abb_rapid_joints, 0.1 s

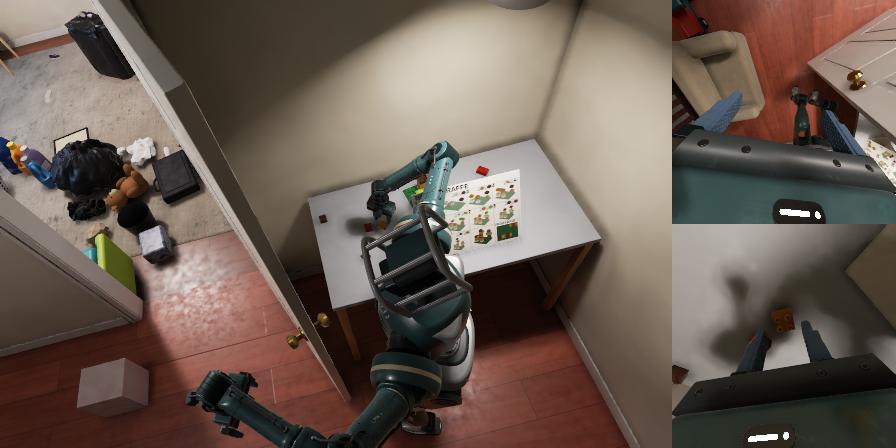R joints 64 102 -104 108 -99 51 -64, 239 -523 60, 0 -1 -100, -96 28 0, 47. L joints -22 133 35 84 129 -99 19, 432 367 491, 0 0 -100, 0 -100 0, 110. Torso joints 429. Base. Camera -2 508 1625, 23 -52 -82, -97 -20 -14
T_ROB_R: MoveAbsJ [64.0,101.7,-103.9,108.3,-99.3,51.4,-64.3], vmax, fine, tool0;
T_ROB_R: g_MoveTo 47.3;
T_ROB_L: MoveAbsJ [-21.9,133.1,35.2,84.2,129.0,-98.6,18.8], vmax, fine, tool0;
T_ROB_L: g_MoveTo 110.0;
Set_torso [428.6];
Set_base [0.0,0.0,0.0];

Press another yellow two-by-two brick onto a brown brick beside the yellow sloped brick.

T_ROB_R: MoveAbsJ [63.7,101.1,-104.4,107.7,-99.3,50.5,-64.1], vmax, fine, tool0;
Set_base [-0.1,0.0,0.0];
